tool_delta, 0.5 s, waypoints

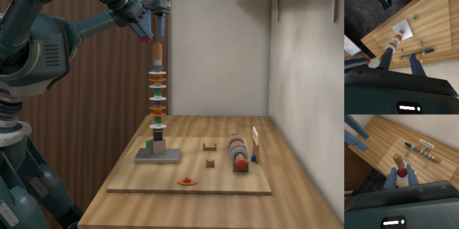R -82 40 1593, 52 71 47, 67 0 -74, 27. L -59 38 1754, 2 95 -30, 71 19 67, 46. Base. Camera 453, 0 18 98, 100 0 0

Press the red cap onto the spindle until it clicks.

R512487503501501499473 L517513493504494498500 B500501500
